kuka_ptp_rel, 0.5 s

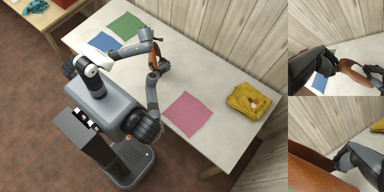R joints 16 -2 -45 61 -68 -35 165, 611 114 1006, 58 69 -43, 76 -65 -1, 0, tips 17 36 125, 24 52 125, 6 53 126, -13 48 121. L joints 28 29 -32 113 5 -109 73, 567 189 1166, -1 0 -100, -81 -59 0, 0, tips 16 -44 121, 25 -59 125, 6 -62 126, -13 -52 121. Torso joints 872. Base. Camera -95 -410 2230, 30 32 -90, 66 -75 -4

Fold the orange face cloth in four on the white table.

R: GRIP(0.0)
R: SET_index({index_x -0.1, index_y -0.8, index_z -1.2})
L: GRIP(0.0)
